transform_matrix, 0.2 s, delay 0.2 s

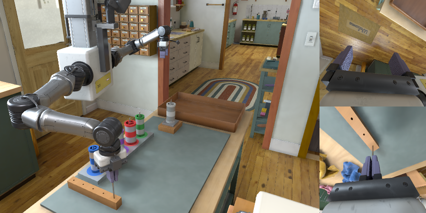R 402 -651 963, 0 0 -100, 66 75 0, 3. L 345 517 1135, 0 0 -100, 0 -100 0, 94. Base. Camera 698 -1266 1513, -19 90 -40, 98 21 0
right matrix: -0.754 0.657 -0.002 0.402 0.657 0.754 -0.004 -0.651 -0.001 -0.004 -1.000 0.963; gripper: 0.003
left matrix: 1.000 -0.001 0.000 0.345 -0.001 -1.000 0.000 0.517 0.000 0.000 -1.000 1.135; gripper: 0.094
base: 0.000 0.000 0.000

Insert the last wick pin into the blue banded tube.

right matrix: -0.753 0.658 -0.001 0.399 0.658 0.753 -0.004 -0.648 -0.002 -0.004 -1.000 1.013; gripper: 0.000
